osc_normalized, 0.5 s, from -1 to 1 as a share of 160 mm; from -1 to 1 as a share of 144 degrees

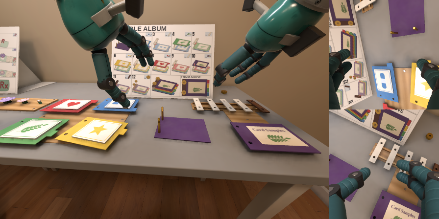R 460 -175 122, 60 10 -80, 34 -93 14, 42, tips 0 -31 145, 12 28 146, -12 28 146. L 452 46 126, 41 -33 -85, -80 32 -51, 109, tips 0 64 145, 12 -62 147, -12 -63 147. Base. Head -3 30. Camera 198 -5 189, 87 -4 -50, -5 -100 0

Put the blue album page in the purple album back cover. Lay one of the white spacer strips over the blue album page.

[0.439, 0.221, -0.337, -0.025, 0.002, -0.069, 0.21, 0.000, -0.027, 0.007, 0.000, 0.027, 0.007, 0.000, 0.027, 0.007, 0.234, 0.245, 0.004, 0.171, -0.051, -0.342, -0.73, 0.000, 0.000, 0.000, 0.000, 0.000, 0.000, 0.000, 0.000, 0.000, 0.000, 0.000, 0.000, 0.000, 0.000]
